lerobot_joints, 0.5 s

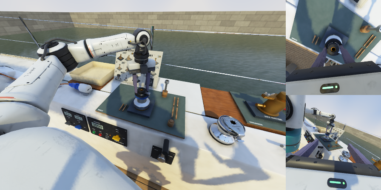R joints -33 30 69 129 -40 88 -64, 258 -301 275, 49 87 -7, 86 -46 21, 128. L joints 101 49 -91 88 -83 98 90, 507 292 162, 0 0 -100, 78 -62 0, 56. Torso joints 306. Base. Head 33 40. Camera 141 46 494, 64 41 -65, 54 -84 0
{"right_j1.pos": -33.3, "right_j2.pos": 30.2, "right_j3.pos": 69.2, "right_j4.pos": 128.8, "right_j5.pos": -40.3, "right_j6.pos": 87.8, "right_j7.pos": -64.3, "right_grip.pos": 100, "left_j1.pos": 100.6, "left_j2.pos": 49.2, "left_j3.pos": -90.9, "left_j4.pos": 87.8, "left_j5.pos": -83.4, "left_j6.pos": 97.6, "left_j7.pos": 90.3, "left_grip.pos": 44, "t1.pos": 305.9, "forward.pos": 0.0, "left.pos": 0.0, "turn_left.pos": 0.0, "pan.pos": 32.9, "tilt.pos": 40.4}

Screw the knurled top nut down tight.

{"right_j1.pos": -33.3, "right_j2.pos": 30.2, "right_j3.pos": 69.2, "right_j4.pos": 128.8, "right_j5.pos": -40.3, "right_j6.pos": 87.8, "right_j7.pos": -64.3, "right_grip.pos": 100, "left_j1.pos": 100.7, "left_j2.pos": 49.3, "left_j3.pos": -91.1, "left_j4.pos": 87.7, "left_j5.pos": -83.1, "left_j6.pos": 97.3, "left_j7.pos": 151.9, "left_grip.pos": 44, "t1.pos": 305.9, "forward.pos": 0.0, "left.pos": 0.0, "turn_left.pos": 0.0, "pan.pos": 32.8, "tilt.pos": 40.4}
